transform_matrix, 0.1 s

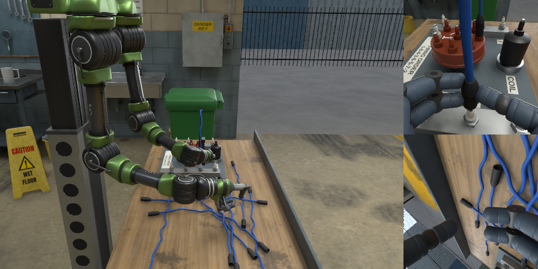R 547 -260 128, 59 44 -68, -76 2 -65, 26, tips 0 -22 129, 12 21 130, -12 21 131. L 412 148 117, -12 91 -40, 99 9 -10, 9, tips 0 13 128, 12 -14 130, -12 -14 131. Base. Camera 409 -1196 750, 1 93 -36, 100 0 1
right matrix: 0.274 -0.762 0.587 0.547 -0.897 0.016 0.441 -0.260 -0.346 -0.647 -0.679 0.128; gripper: 0.026; thumb: 0.000 -0.022 0.129; index: 0.012 0.021 0.130; middle: -0.012 0.021 0.131
left matrix: 0.052 0.991 -0.122 0.412 0.405 0.090 0.910 0.148 0.913 -0.097 -0.397 0.117; gripper: 0.009; thumb: 0.000 0.013 0.128; index: 0.012 -0.014 0.130; middle: -0.012 -0.014 0.131
base: 0.000 0.000 0.000

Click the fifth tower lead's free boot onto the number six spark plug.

right matrix: 0.275 -0.762 0.587 0.547 -0.897 0.017 0.441 -0.260 -0.346 -0.648 -0.679 0.128
left matrix: 0.062 0.990 -0.125 0.412 0.402 0.090 0.911 0.148 0.913 -0.107 -0.393 0.106; gripper: 0.000; thumb: 0.000 -0.004 0.118; index: 0.012 0.007 0.116; middle: -0.012 0.006 0.116
